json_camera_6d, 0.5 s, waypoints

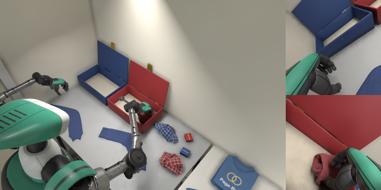R 3 124 1444, 5 66 75, 68 -58 46, 31, tips 16 26 123, 21 71 125, 4 72 125, -12 70 122, -27 72 109. L -552 -22 1531, 1 68 73, -63 57 -53, 36, tips 15 -22 125, 21 -72 125, 4 -73 125, -12 -73 122, -28 -75 109. Base. Camera 1205, -1 -69 -73
{"right": {"position": [0.003, 0.124, 1.444], "rotation": [-0.735, -0.486, 0.473, 0.677, -0.577, 0.458], "gripper": 0.031, "thumb": [0.016, 0.026, 0.123], "index": [0.021, 0.071, 0.125], "middle": [0.004, 0.072, 0.125], "ring": [-0.012, 0.070, 0.122], "little": [-0.027, 0.072, 0.109]}, "left": {"position": [-0.552, -0.022, 1.531], "rotation": [0.778, 0.454, -0.434, -0.628, 0.572, -0.528], "gripper": 0.036, "thumb": [0.015, -0.022, 0.125], "index": [0.021, -0.072, 0.125], "middle": [0.004, -0.073, 0.125], "ring": [-0.012, -0.073, 0.122], "little": [-0.028, -0.075, 0.109]}, "base": [0.000, 0.000, 0.000]}

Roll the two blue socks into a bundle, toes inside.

{"right": {"position": [-0.005, 0.072, 1.389], "rotation": [-0.772, -0.451, 0.448, 0.635, -0.582, 0.508], "gripper": 0.036, "thumb": [0.015, 0.021, 0.124], "index": [0.021, 0.072, 0.126], "middle": [0.004, 0.072, 0.126], "ring": [-0.012, 0.073, 0.122], "little": [-0.027, 0.074, 0.109]}, "left": {"position": [-0.554, -0.021, 1.531], "rotation": [0.778, 0.454, -0.434, -0.628, 0.572, -0.527], "gripper": 0.036, "thumb": [0.015, -0.021, 0.125], "index": [0.021, -0.072, 0.125], "middle": [0.004, -0.073, 0.125], "ring": [-0.012, -0.073, 0.122], "little": [-0.028, -0.075, 0.109]}, "base": [0.000, 0.000, 0.000]}
